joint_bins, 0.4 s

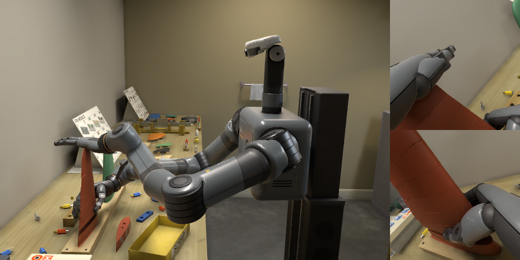R joints 27 36 -33 100 69 -30 49, 630 -6 91, -4 92 -40, 100 6 4, 25, tips 20 29 125, 26 70 124, 6 70 123, -17 94 121. L joints 63 44 -61 107 22 -49 60, 656 -50 232, 44 -24 -87, -74 44 -50, 28, tips 58 -103 74, 33 -143 97, 6 -153 101, -22 -144 97. Torso joints 595. Base. Camera 362 1148 610, -6 -98 -21, -100 6 2

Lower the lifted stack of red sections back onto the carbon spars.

127 126 126 126 123 129 130 27 128 128 128 128 128 128 128 128 128 128 128 128 124 127 127 126 124 131 129 74 128 128 128 128 128 128 128 128 128 128 128 128 128 128 128 128
